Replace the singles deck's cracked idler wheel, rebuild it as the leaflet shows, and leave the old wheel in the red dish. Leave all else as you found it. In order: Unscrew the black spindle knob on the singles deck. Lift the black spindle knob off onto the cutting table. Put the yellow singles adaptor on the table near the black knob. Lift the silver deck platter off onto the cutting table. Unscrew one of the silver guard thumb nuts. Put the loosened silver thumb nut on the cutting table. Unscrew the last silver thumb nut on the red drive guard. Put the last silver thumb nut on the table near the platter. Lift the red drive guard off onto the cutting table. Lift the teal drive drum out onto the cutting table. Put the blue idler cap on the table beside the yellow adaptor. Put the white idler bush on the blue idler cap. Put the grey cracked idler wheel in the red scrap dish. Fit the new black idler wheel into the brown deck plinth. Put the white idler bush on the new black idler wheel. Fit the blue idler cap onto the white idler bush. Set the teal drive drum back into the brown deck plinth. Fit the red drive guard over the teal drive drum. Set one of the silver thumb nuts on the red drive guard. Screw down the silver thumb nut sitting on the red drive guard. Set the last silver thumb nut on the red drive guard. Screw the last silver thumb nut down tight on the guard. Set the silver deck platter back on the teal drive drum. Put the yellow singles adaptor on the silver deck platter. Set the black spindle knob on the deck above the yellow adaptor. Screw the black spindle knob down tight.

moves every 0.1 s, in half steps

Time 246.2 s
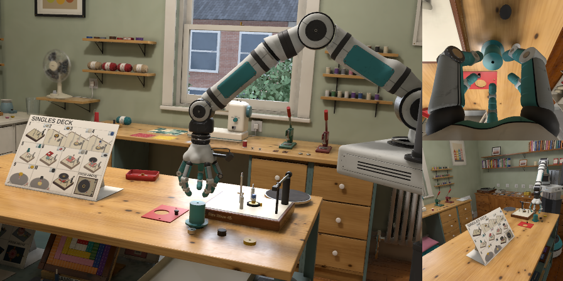C510 R499607611500600500403500475067t500459646i540487646m524533647r475534646l461488646e578481593

hold
hold
hold
R503514499
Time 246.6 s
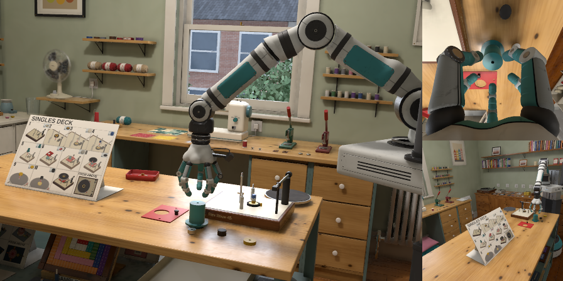C510 R498607611500600500403500475067t500459646i540487646m524533647r475534646l461488646e578482593

R503534499
R503552499
R501558498
R503550499
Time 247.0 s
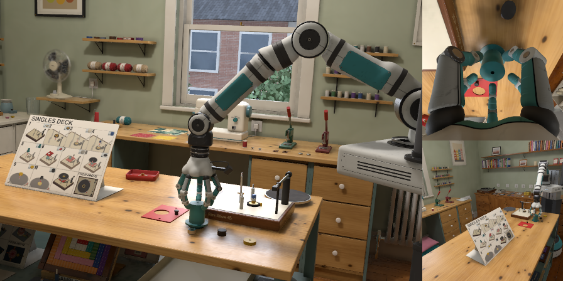C510 R498617610500600500403500475067t500459646i540487646m524533647r475534646l461488646e574488594

R503536499502502501500
R503524499
R503516499
R503506499
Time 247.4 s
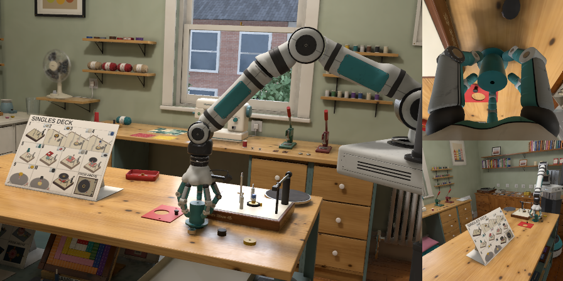C510 R498624610500600500403500476067t500459646i540487646m524533647r475534646l461488646e572492594

R503500499
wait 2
Rt500502500i497500500m498497500r502498500l503501500
Rt500506500i494502500m496494500r504495500l506502500
Rt500509500i491503500m494492500r506492500l509503500
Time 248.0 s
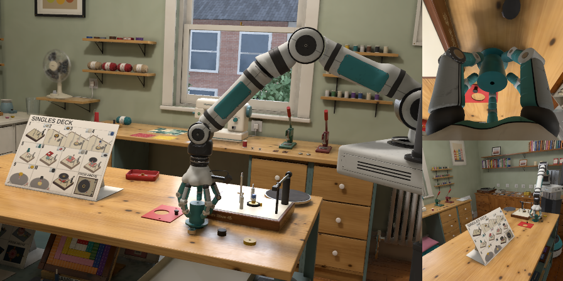C510 R498624610500600500403500476059t500463646i536488646m522530647r478531646l464489646e572492594

Rt500511500i490503500m493491500r507491500l510503500
Rt500501500i498500500m498498499r501498500l502500500
Rt500505498i492502497m494492496r505493497l508502497
Rt500510495i485505493m490486492r509487493l515505493
Rt500515494i479507490m487482490r513483490l521507490
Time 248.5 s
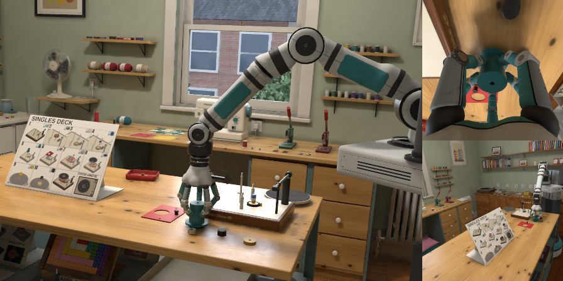C510 R498624610500600500403500476045t500469646i529490645m517524645r482524645l471490645e572492594

Rt500514494i481506491
Rr511485491
Rl519506491
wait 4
R502494501
hold
hold
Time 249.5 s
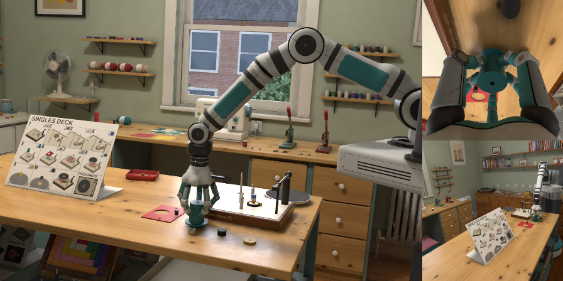C510 R498624611500600500403500476044t500469645i529491645m517524645r483524645l471491645e572492594

hold
R503482499
R506464502
R516446513
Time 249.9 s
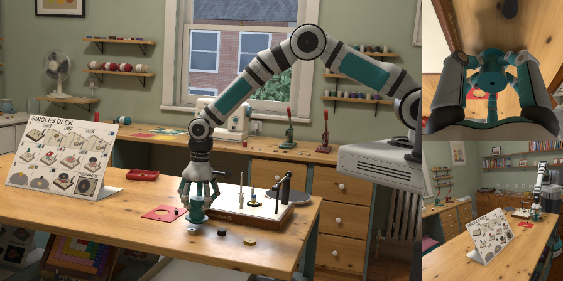C510 R499619611500600500403500476044t500469645i529491645m517524645r483524645l471491645e573489594

R529434524
R540426537
R548424544
R553426550
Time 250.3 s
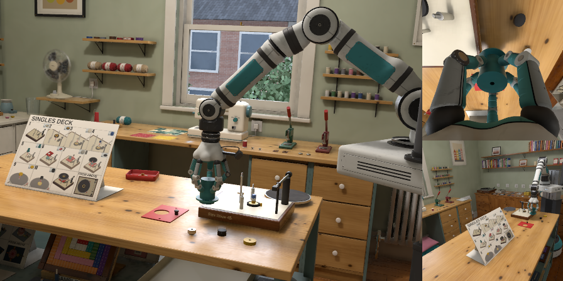C510 R507604619499600500403499476044t500469645i529491645m517524645r483524645l471491645e582477596

R554430553
R555434554
R557434555
R559436556
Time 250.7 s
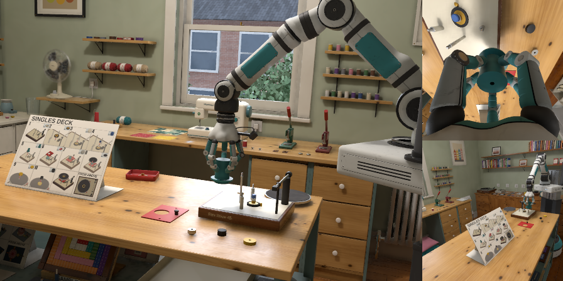C510 R519590631499600500403499476044t500469645i529491645m517524645r483524645l471491645e593467600

R560440557
R562446558
R559454556
R551472546t500514494i481504491m489483491r511486492
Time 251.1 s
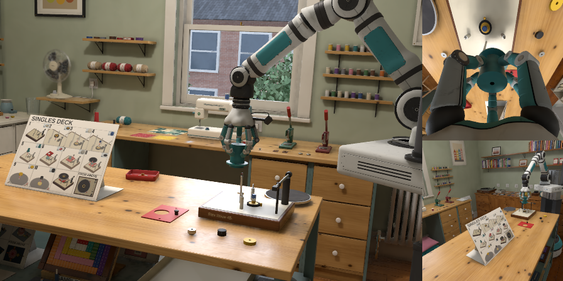C510 R531580643499600500403499476044t500469645i529491645m517524645r483524645l471491645e604459602

R538492533
R522516517
R508526506
R503518502
